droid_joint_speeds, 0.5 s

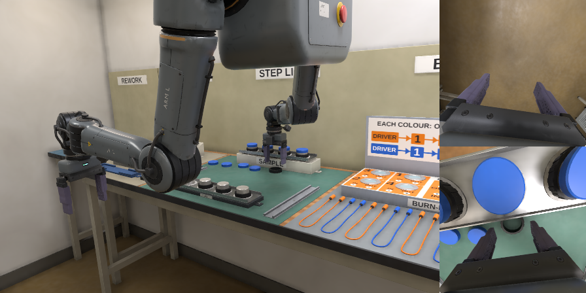R joints 14 21 51 62 -30 -87 -109, 366 -647 52, 0 0 -100, -100 9 0, 73. L joints 13 -3 -2 91 -11 -104 13, 500 199 132, 0 0 -100, 0 100 0, 94. Torso joints 568. Base. Camera -315 687 450, 58 -79 -21, -81 -58 -6

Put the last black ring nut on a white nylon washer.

[0.00, 0.02, -0.03, -0.05, 0.02, 0.05, 0.00, 0.23, 0.00, 0.00, 0.00, 0.00, 0.00, 0.00, 0.00, 0.00, 0.000, 0.000, 0.000, 0.000]
